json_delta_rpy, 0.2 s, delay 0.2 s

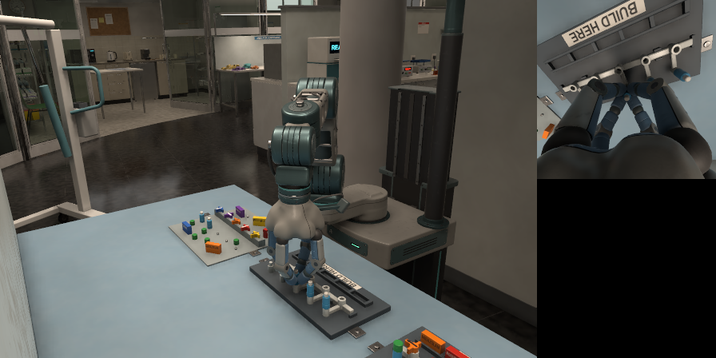R 520 301 53, 0 0 -100, 89 45 0, 7, tips 0 -14 158, 15 0 158, 0 13 157, -12 0 157. Base. Camera 928 917 502, -47 -82 -32, -86 51 -3

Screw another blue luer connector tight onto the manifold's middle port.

{"arm": {"position": {"x": 0.6, "y": 0.5, "z": -0.1}, "rotation": {"roll": 0.2, "pitch": -0.1, "yaw": -24.6}, "grip": 0.00}}
